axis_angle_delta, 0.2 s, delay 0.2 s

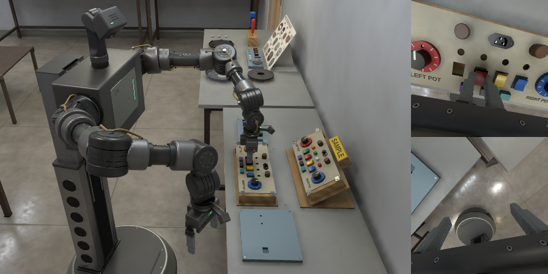R 535 -404 179, 0 0 -100, -32 -95 0, 110. L 595 165 75, 0 0 -100, 22 -98 0, 18. Camera 738 -1207 1069, -20 82 -54, 97 24 0

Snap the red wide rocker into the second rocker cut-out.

right position: 0.0 0.0 0.0; rotation: -0.02 -0.11 -0.99 0.1
left position: 0.0 0.0 -0.9; rotation: -0.32 -0.82 0.48 0.1; gripper: 0.0
